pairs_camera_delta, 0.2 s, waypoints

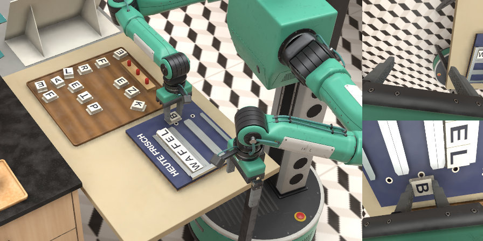R -26 -19 2002, -4 72 69, -81 38 -44, 37. L 153 163 1525, -3 72 69, -40 -64 65, 110. Base. Camera 1421, 4 -72 -69

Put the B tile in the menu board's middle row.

R: position x=+6 y=+9 z=-4 rotation rx=-0.1 ry=+0.0 rz=+0.0 grip=-9 | L: position x=+0 y=+0 z=+0 | base forward=+0 left=+0 turn_left=+0.0
